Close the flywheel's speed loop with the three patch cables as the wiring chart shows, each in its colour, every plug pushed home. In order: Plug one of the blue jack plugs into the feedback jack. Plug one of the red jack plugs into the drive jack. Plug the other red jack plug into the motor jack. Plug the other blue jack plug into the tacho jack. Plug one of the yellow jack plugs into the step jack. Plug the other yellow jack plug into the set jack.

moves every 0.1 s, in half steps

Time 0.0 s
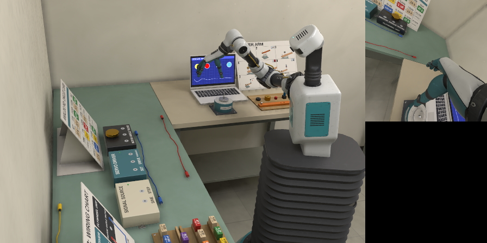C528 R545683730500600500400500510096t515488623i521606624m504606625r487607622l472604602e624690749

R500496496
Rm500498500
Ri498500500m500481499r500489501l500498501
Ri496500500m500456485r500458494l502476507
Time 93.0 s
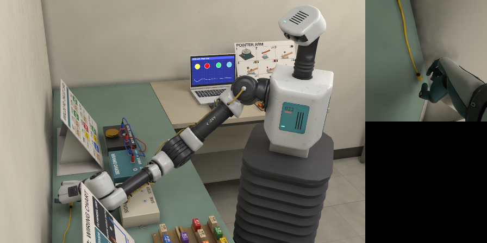C528 R408739544482569570403500474013t517527606i518566607m506543574r490540566l479539559e506695563

R501496504i500501500
R501496502
hold
hold
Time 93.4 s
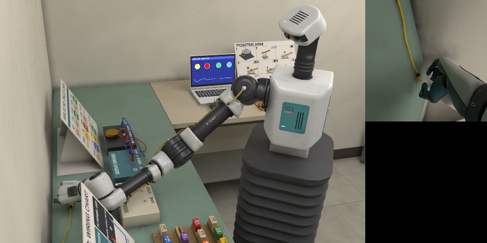C528 R408739544482569570403500475013t517527606i518567607m506543574r490540566l479539560e506694562

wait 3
R505494504
hold
hold
R503494503
hold
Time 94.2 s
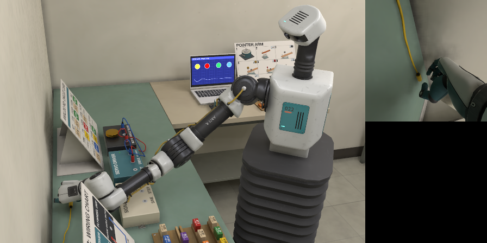C528 R408739545482569570403500475013t517527606i518567607m506543574r490540566l479539560e506694563

hold
R498506499502502501500
R496516499
R499522498
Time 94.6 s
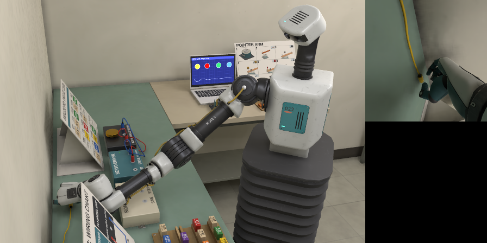C528 R407741545483568571403500476013t517527606i518567607m506543574r490540566l479539560e506693560

R502520501
R504514501
R503508503
hold
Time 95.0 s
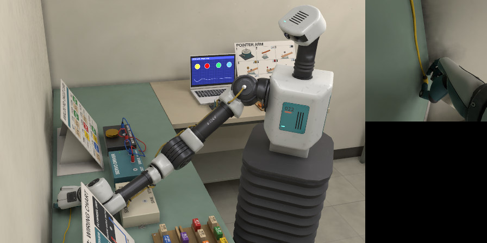C528 R407744545482568571403500476013t517527606i518567607m506543574r490540566l479539560e507692557

hold
R504496501
hold
hold
Rt500505500i500495500
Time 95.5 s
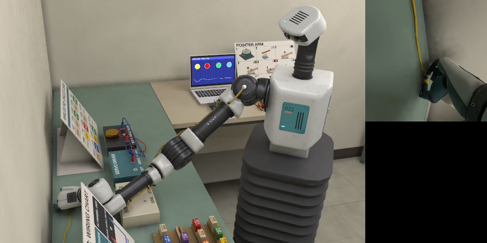C528 R407745544482568571403500476012t517528606i518567607m506543574r490540566l479539560e507692557

hold
Ri500495500
Ri500495500
Rt500501500i500495500
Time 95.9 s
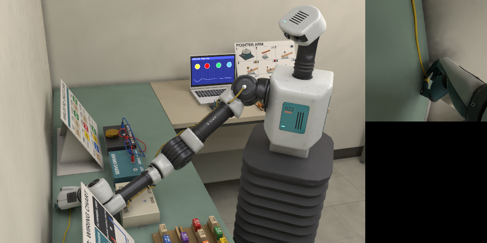C528 R407745544482568571403500476004t517532606i518560608m506543574r490540566l479539560e507692557

Rt500502500i500495500
Rt500499500i500499500
Rt501502498i501498498m500500499r500500499l500500499
Rt501505497i501495497m500500497r500500497l501500497
Rt501508496i501493496
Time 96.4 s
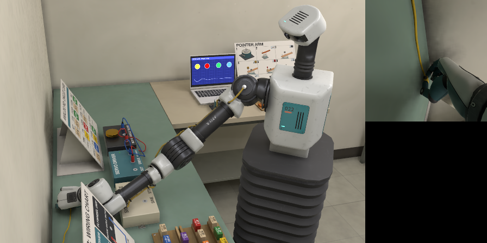C528 R407745544482568571403500476003t518533606i519558607m507543573r490540565l479539559e507692557

Rt501505498i501495497m500500497r500500497l501501497
Rt500503499i501495499m500500497r500500497
Rm500500497r500500497l500500498
Ri501495498m500500497r500500497l500500498
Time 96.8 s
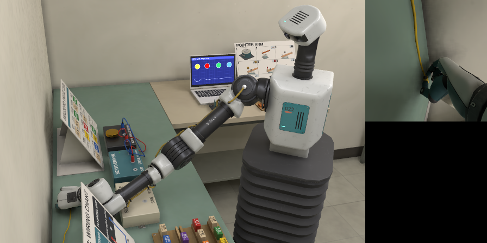C528 R407744544482568571403500476003t518533606i519558608m507544569r490540561l479540555e507692557

Rm500500497r500500497l500500498
R503492503
R505466504m500500497r500501498l500501498
R507434504
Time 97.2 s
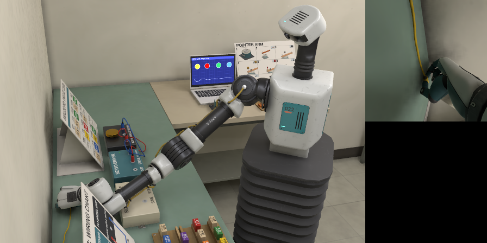C528 R407743545482568571403500476003t518533606i519558608m507544566r490540558l479540553e506693558

R512402503497500503500
R516384502492498506500t500505497i500494497m500501499r499501499l500501499
R518370501487498511500t501506497i501493496
R521364500484496512500t501507497m500501499r500501499
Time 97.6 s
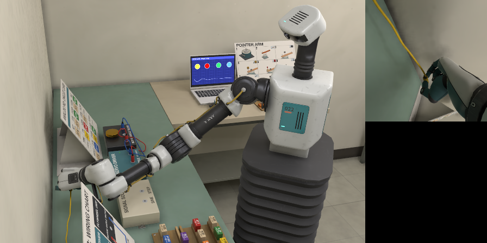C528 R409722545478571567403495474003t518533606i518558608m507544564r490541557l478542552e503694572

R521364500481496515500t501508496i502492495r500501499
R521362498481496515500t501509495i502491495
R524364496481496517500r500501499
R527364491481496517500
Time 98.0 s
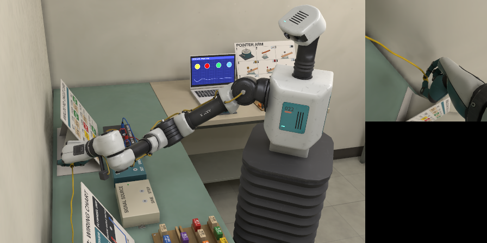C528 R413697544468576557406481473003t518534606i520558608m507545563r490542556l478542551e497685585

R535368481479496517500
R544374469479496515500
R555386453481496515500
R563396441484496514500
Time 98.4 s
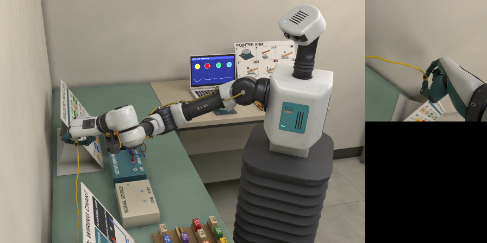C528 R421672537457578545410466473003t518534606i520558608m507545563r490543556l478542551e492678588

R568410430484496514500
R571414425484496512500
R568426430486496513500
R559434438488496511500
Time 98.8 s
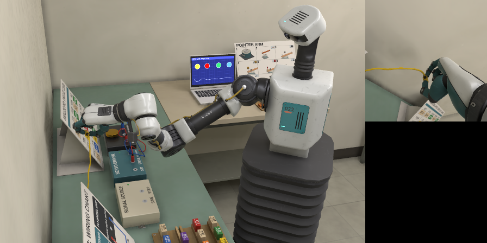C528 R433656523449579535414456475003t518534606i520558608m507545563r490543556l478542551e499686562

R546450455491498508500
R534462468494500507500t500508496i500492495
R522476481497500503500t501507497i500493496
R514484487498500501500t500504498i500495497m500500499l500500499
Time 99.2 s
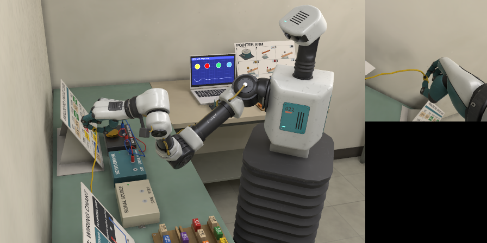C528 R440648515446578531416451476003t518534607i518558608m507545563r490543556l478542551e506686548

R510490495498500501500t501503498i501496498
R507494498m500500501l501500500
Rm500500501r500500501
hold
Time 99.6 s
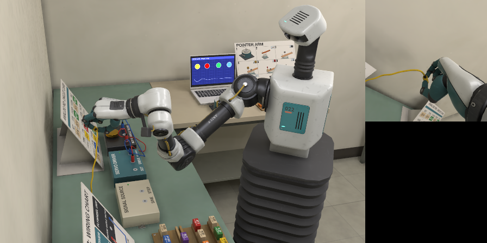C528 R441648514445578530416450477003t518533606i519558608m507545563r490543556l479542551e506686546

hold
hold
hold
hold
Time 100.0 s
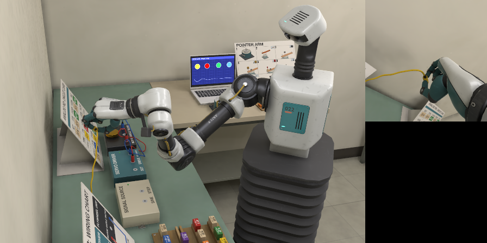C528 R441648514445578530416450477003t518533606i519558608m507545563r490543557l479542551e506686546

hold
hold
B499500494
B498499481
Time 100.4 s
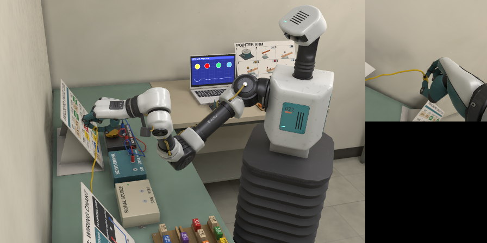C528 R440648516446578531416450478003t518533606i519558608m507545563r490543557l479542551e506686547

B497499465
B496498451
B495498440
B494498432
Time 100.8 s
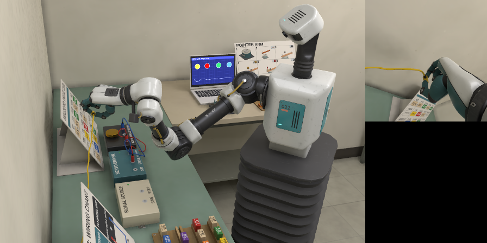C528 R434648545451578539414450491003t518533606i519558608m507545563r490543557l479542551e504686563

B493498428
B493497428
B493497432
B494498439
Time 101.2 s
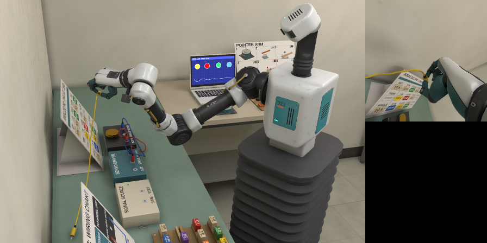C528 R433648585460578548414450508003t518533606i519558608m507545563r490543557l479542551e505686588

B496499451
B497499465
B498499480
R502496498
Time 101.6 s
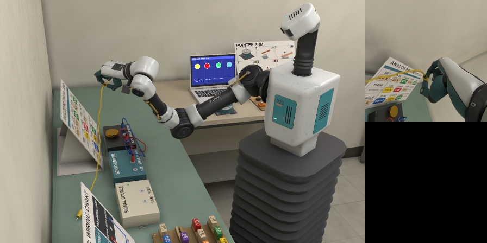C528 R435648602464578551415450516003t518533606i519558608m507545563r490543557l479542551e508686601

hold
hold
hold
Rt499503498
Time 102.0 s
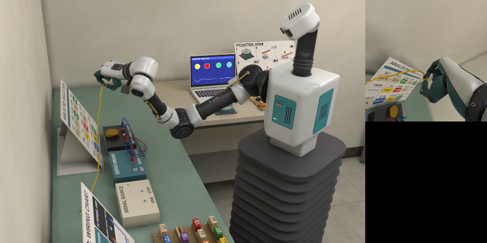C528 R435648602464578551415450516003t518533606i519558608m507545563r490543557l479542551e508686601

hold
hold
hold
hold
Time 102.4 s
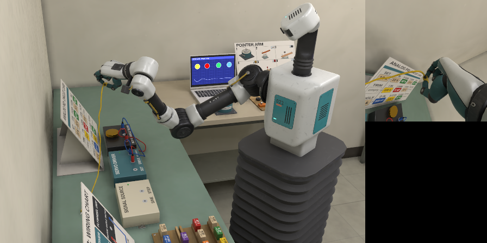C528 R435648602464578551415450516003t518534606i519558608m507545563r490543557l479542551e508686601

hold
hold
hold
hold
R508516478491492496500
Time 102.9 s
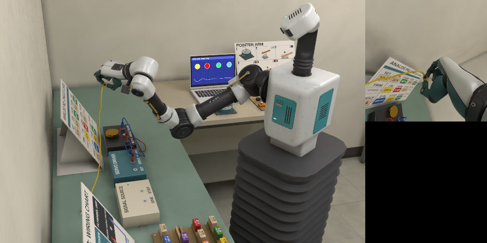C528 R435648601464578551415451516003t518534606i519558608m507545563r490543557l479542551e508686601

R512538457480484489500
R518564434468476483500
R520576419462470481500i501495497
R521586413457468477500t500504498i501494497
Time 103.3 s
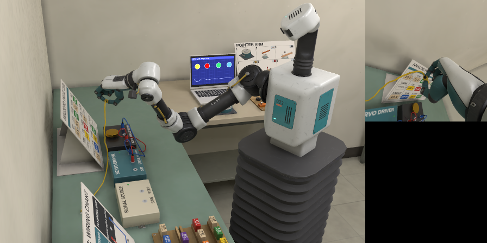C528 R438662587467591527407463510003t517534606i519558608m507545563r490543557l479542551e511690601

R521586413457466477500t500505497i501493496r500500499
R523586416457466477500t500506497i501492496
R526584422455466478500t501507496i502491495
R531580433455466478500t501508496m500500499
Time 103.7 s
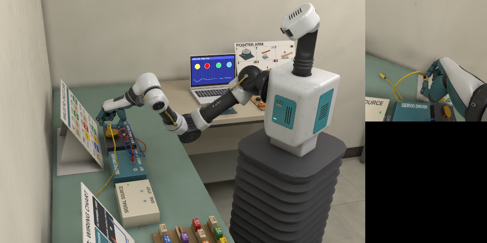C528 R442680570479598493402479496003t517534606i519558608m507545563r490543556l479542551e515696610

R536578443455466478500
R542578452455466476500t501510496i501490495
R547576457455466476500
R550574464455466476500
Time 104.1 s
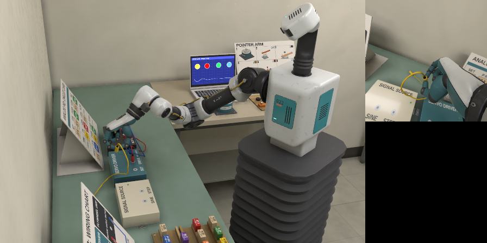C528 R451696559500593463403491478002t517534607i519557608m507545562r490543556l479542551e520693635

R555574466455466476500
R557578469455466476500
R562582470457468477500
R563578476465474484500
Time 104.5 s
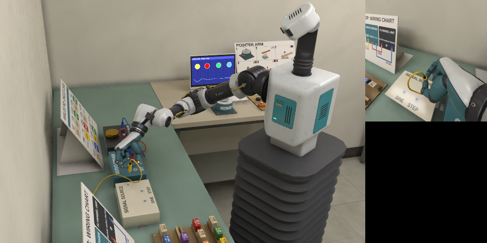C528 R464711553525577441409498459002t517534607i519557608m507545562r490543556l479542551e525686653

R562570483476484490500
R551554489487492494500
R540540495t501507496i501493496
R522526498500498500500t501504497i501495497
